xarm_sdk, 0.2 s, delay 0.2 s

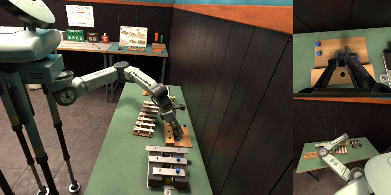R 814 -180 34, 49 -14 -86, -28 -96 0, 13. Base. Camera 511 -833 607, 16 86 -49, 99 -15 6
arm.set_servo_cartesian([813.9, -179.7, 33.5, -180.0, -30.7, -16.1])
arm.set_gripper_position(92)
base.move(0.0, 0.0, 0.0)

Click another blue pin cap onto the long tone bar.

arm.set_servo_cartesian([812.0, -183.8, 76.6, -180.0, -30.7, -16.1])
arm.set_gripper_position(0)
